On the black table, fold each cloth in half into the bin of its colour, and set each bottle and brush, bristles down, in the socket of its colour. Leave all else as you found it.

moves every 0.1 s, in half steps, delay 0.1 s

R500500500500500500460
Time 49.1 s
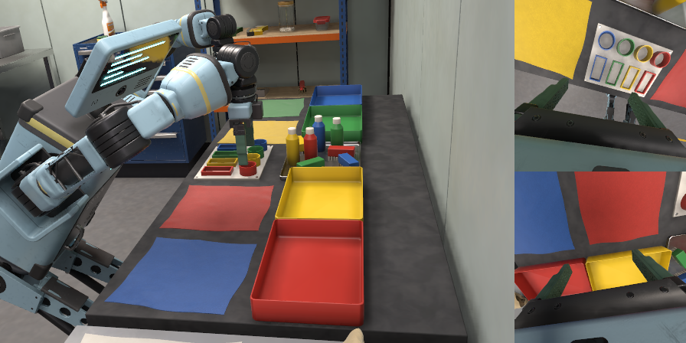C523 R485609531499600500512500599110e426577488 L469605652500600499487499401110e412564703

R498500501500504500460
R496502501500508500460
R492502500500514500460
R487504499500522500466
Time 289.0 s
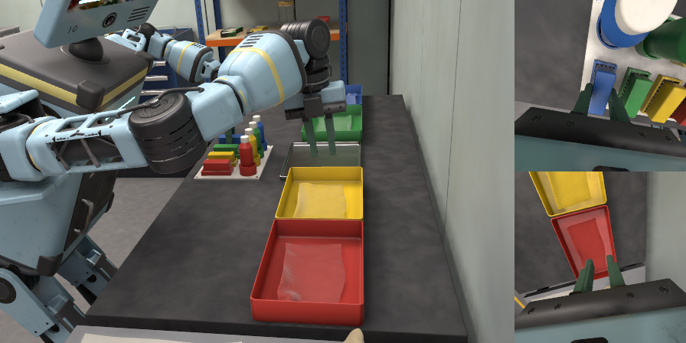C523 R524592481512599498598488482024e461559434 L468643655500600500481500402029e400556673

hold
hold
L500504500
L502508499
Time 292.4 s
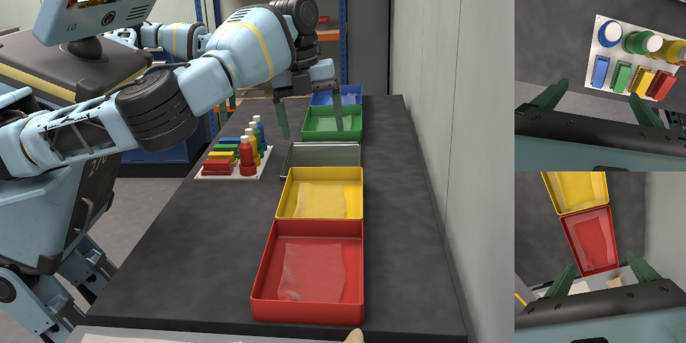C523 R519580481512599498598488482098e458548432 L468617654501600500482500402110e394552671

R472444504e479450498 L516428475499500488500
R472448504e477452498 L518430470499500490500
R474450503e479460500 L521434465497500490500
R480460502 L520450469497500490500
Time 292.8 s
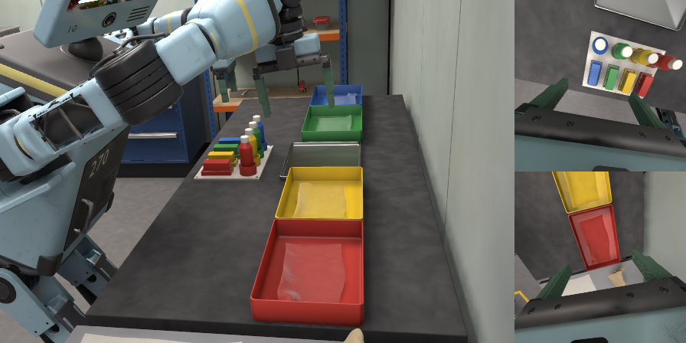C523 R513569482512599498598488482109e454538432 L472601649508600499482500402110e394553671

R484472502 L516464475498500494500
R492486500 L509482487
hold
R500500500 L500500500499500498500
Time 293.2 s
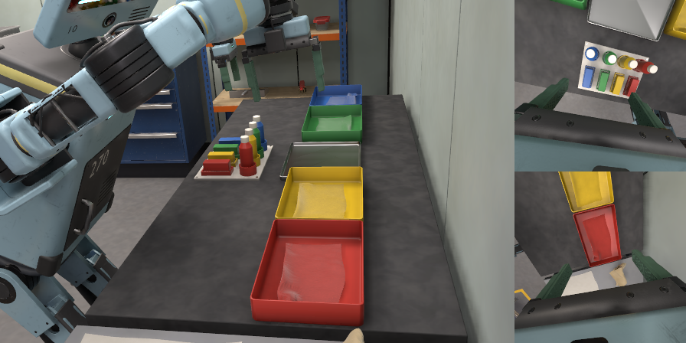C523 R510562482512599498598488482109e452534432 L475593643513599498482500402110e398555672

hold
hold
hold
hold
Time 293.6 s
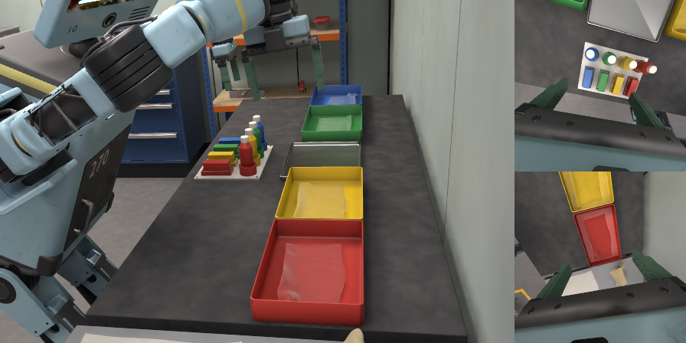C523 R509562482512599498598488482109e452534432 L475593643514599497482500402110e397555672

hold
hold
hold
hold
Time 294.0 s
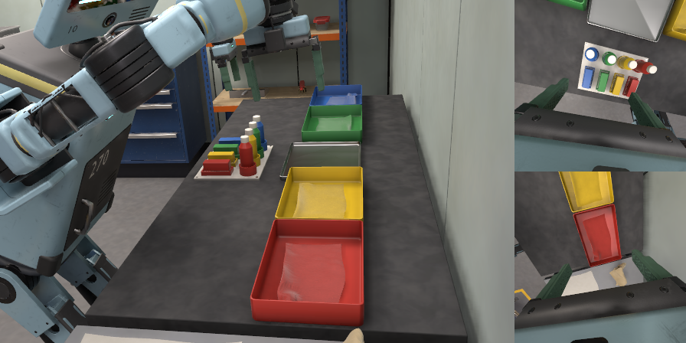C523 R510562482512599498598488482109e452534432 L475593643514599497482500402110e397555672

hold
hold
hold
hold
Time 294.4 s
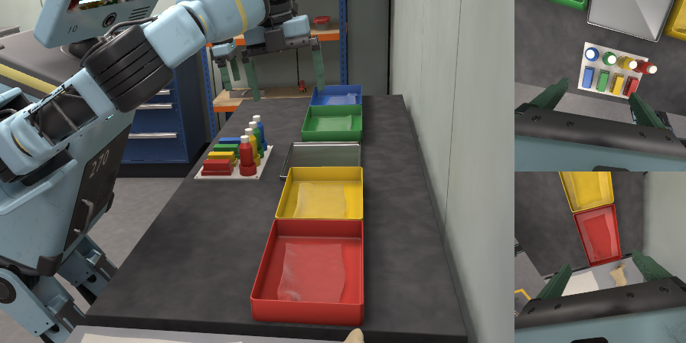C523 R510562482512599498598488482109e452534432 L475593643514599497482500402110e397555672

done
